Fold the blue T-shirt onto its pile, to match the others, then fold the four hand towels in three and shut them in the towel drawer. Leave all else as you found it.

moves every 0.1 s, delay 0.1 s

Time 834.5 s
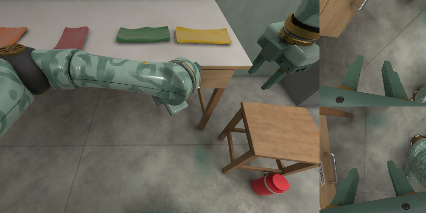C555 R565571326500599510532510406049e618517272 L502598329495587550546546424033e432547305 E500554

R516500500500482498500 L526509521507510506500
R515500500500483498500 L525510521507509506500
R515499500500482498500 L523510521506509506500
R515499499500482498500 L521510520506510505500
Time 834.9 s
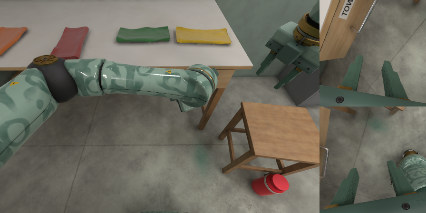C555 R572571326500599510556509418049e621518268 L513603338494581558530557424033e444552304 E500554

R513499499500482498500 L519510520507510505500
R512499500500482498500 L517510520507510506500
R512499500500482498500 L515510519507510506500
R511499499500482498500 L511511517506510505500
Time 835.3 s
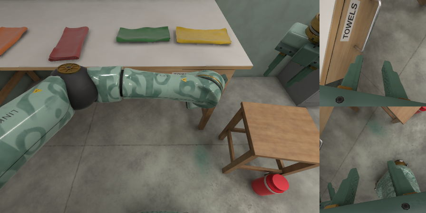C555 R579571326500599510579506439049e624518264 L523608348496574567511567427033e454555301 E500554

R509500499500483498500 L508511516505508504500
R508500500500483498500 L504513516503505502500
R508499500500482498500 L502514516
R506499499500482498500 L500515516501501500500
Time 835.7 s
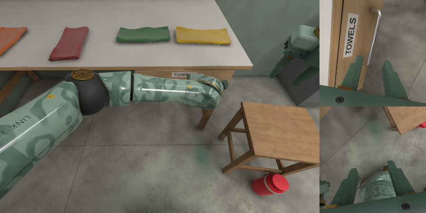C555 R583571326500599510591504459049e625519262 L526613354499570571501571430033e457557300 E500554

R505499499500482498500 L499516516
R506499500500482498500 L498517517
R505500500500483498500e500495497 L498516517
R503500499499486499500e497485497 L499513513
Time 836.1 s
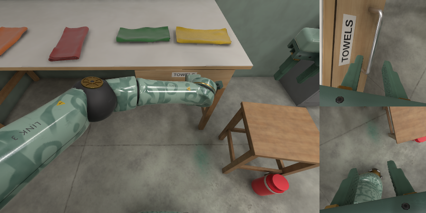C555 R585571326500599510599502485049e625519261 L526620362499569572500572431033e461560298 E500554

R503499499500490499500e494475496 L499509510
R503498500500495499500 L499504505
L499501501
hold
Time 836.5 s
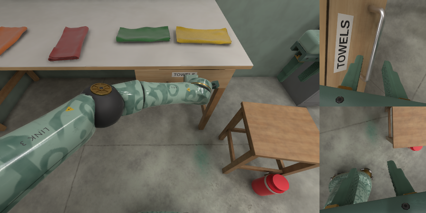C555 R587571326500600510600500501049e624511259 L525624366499569572500572431033e464562296 E500554

hold
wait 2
R499499499
L499499500
R499499499
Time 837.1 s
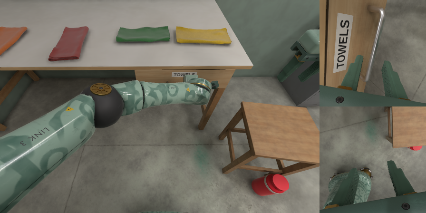C555 R587571326500600509600500501049e624511259 L525624366500569572500572431033e464562296 E500554

hold
hold
L500502502
L499504505
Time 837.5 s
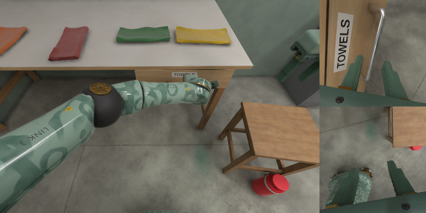C555 R587571326500600509600500501049e624511259 L525624366500569572500572431033e464562296 E500554

L499508508
L500510510
L501509509
L503506507e515509487
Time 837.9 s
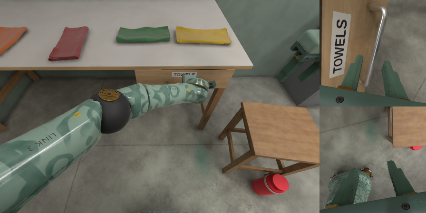C555 R587571326500600509600500501049e624511259 L525628370499569572500572431033e468563293 E500554

L500504505e509515487
L497504502e502512492
L497501500
hold
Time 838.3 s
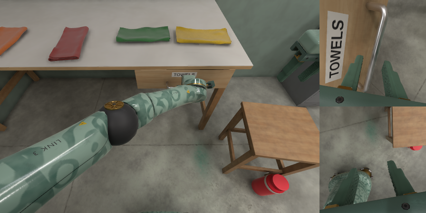C555 R587571326500600509600500501049e624511259 L525630372500570572501572430033e472568289 E500554

hold
L500500500500500500467
hold
L500499499
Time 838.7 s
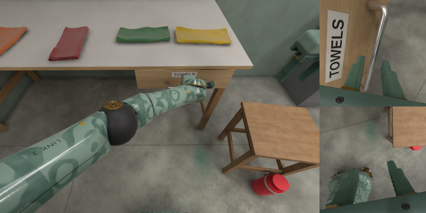C555 R587571326500600509600500501049e624511259 L525630372500569572500572431000e472568289 E500554

L500499499
hold
hold
L497499499500500500533
L495499499
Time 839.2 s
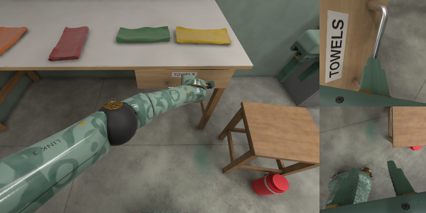C555 R587571326500600509600500501049e624511259 L525630372500569572501572431000e472568289 E500554

L491500500
L489499500
L488499500
L488499499
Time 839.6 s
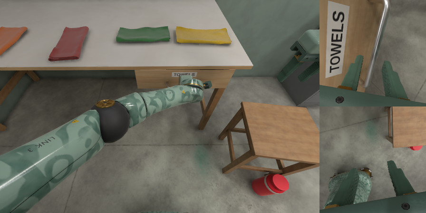C555 R587571326500600509600500501049e624511259 L521630372500569572500572431033e466570291 E500554

L488500499500499500500
L488499499
L491499500
L493500500
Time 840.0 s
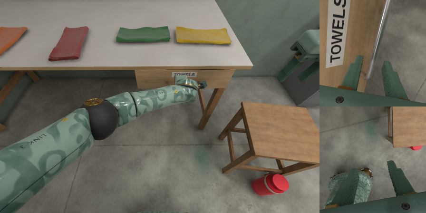C555 R587571326500600509600500501049e624511259 L517630372499570572501572430033e459571293 E500554

hold
hold
L499499500
hold
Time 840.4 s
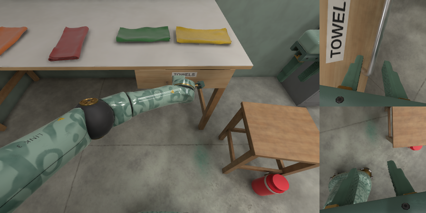C555 R587571326500600509600500501049e624511259 L515630372499570572501572430033e457572294 E500554

hold
L500501501
L500502503
L500504504
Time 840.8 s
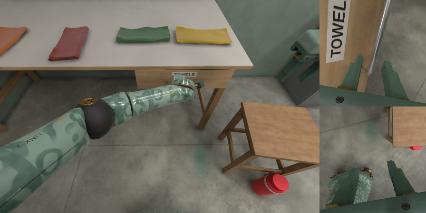C555 R587571326500600509600500501049e624511259 L515630372499570572501572430033e457572294 E500554

L500506506
L500507507
L500506507
L500505505
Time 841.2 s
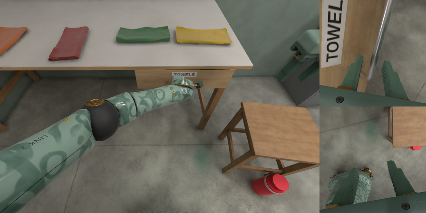C555 R587571326500600509600500501049e624511259 L515633375499570572501572430033e461571293 E500554

L500503503
L500501501
hold
hold
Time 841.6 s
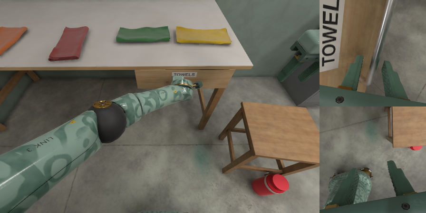C555 R587571326500600509600500501049e624511259 L515635377499570572501572430033e465571291 E500554

L500499500500500500467
hold
hold
hold
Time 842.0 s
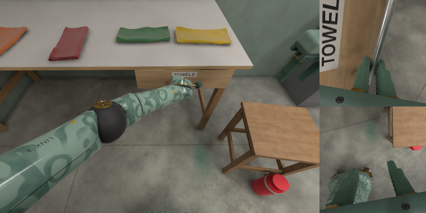C555 R587571326500600509600500501049e624511259 L515635377499570572501572430012e465571291 E500554

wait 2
L500499494
L500499488
L500499481
L500499476
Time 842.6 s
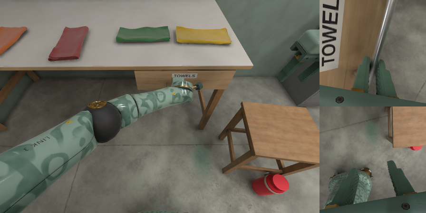C555 R587571326500600509600500501049e624511259 L515635373499570572501572430012e462572292 E500554

L500499473e480508502
L501499473
L500499473
L500499473
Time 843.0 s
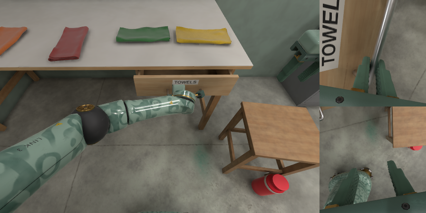C555 R587571326500600509600500501049e624511259 L515635362499570572501572431012e453576292 E500554

L500499474
L501499474
L501499473
L501499473
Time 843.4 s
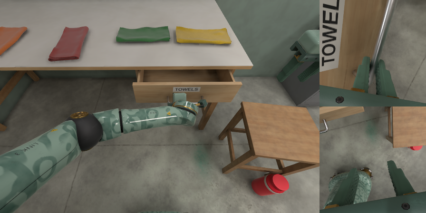C555 R587571326500600509600500501049e624511259 L515635351499570572501572430012e448581290 E500554

L500499473e493508495
L500499473e494508495
L501499473e495509493
L501499474
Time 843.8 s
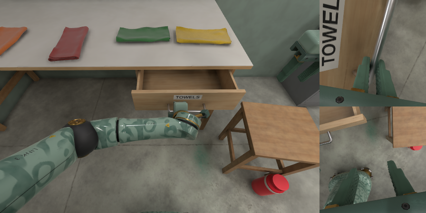C555 R587571326500600509600500501049e624511259 L515635340499570572501572430012e445585288 E500554

L501499478
L500499484
L500499491
hold
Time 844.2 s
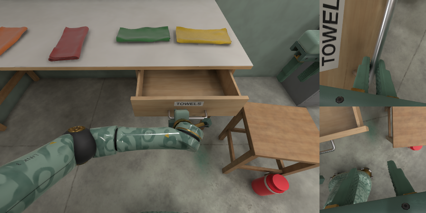C555 R587571326500600509600500501049e624511259 L515635332499570572501572430012e443589284 E500554

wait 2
L500499494
L501499488
L501499481
L501499477
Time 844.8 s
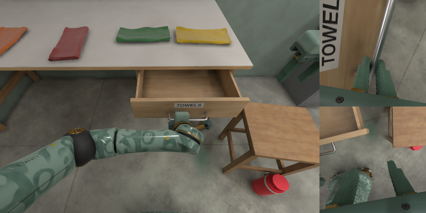C555 R587571326500600509600500501049e624511259 L515635330499570572501572430012e443590283 E500554

L501499476e499509492
L501500476e500508492
L501500476
L501500476
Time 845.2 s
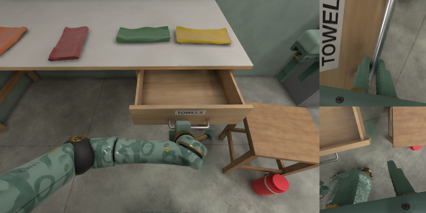C555 R587571326500600509600500501049e624511259 L515635320499570572501572430012e443594279 E500554

L501500480
L501500486
L501500492
L501500496
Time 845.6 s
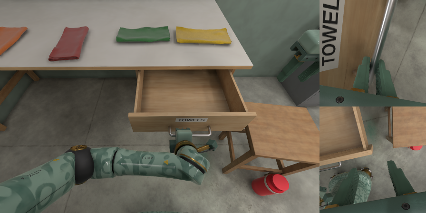C555 R587571326500600509600500501049e624511259 L515635313499570572501572430012e443598275 E500554

hold
hold
L501500498500501500519
hold
hold
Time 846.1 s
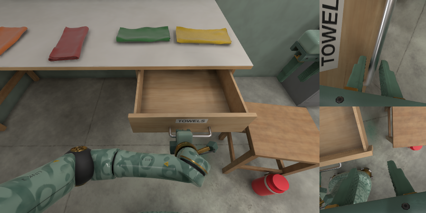C555 R587571326500600509600500501049e624511259 L515635312499570572501572430031e443598274 E500554

hold
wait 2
Le501494508
L500499499e502483520
Le504474528
